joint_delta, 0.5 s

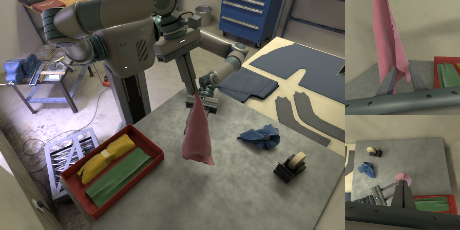R joints 132 15 -107 65 -65 85 47, 728 -75 446, 37 7 -93, 3 -100 -6, 3. L joints 74 34 -76 108 -143 27 42, 717 -62 214, 57 -79 -21, -81 -59 1, 40. Torso joints 658. Base. Camera 1130 -391 887, -58 35 -73, 56 83 -5

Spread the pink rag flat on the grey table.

R500500500499500500500497 L506492491490491495511500 B500500500
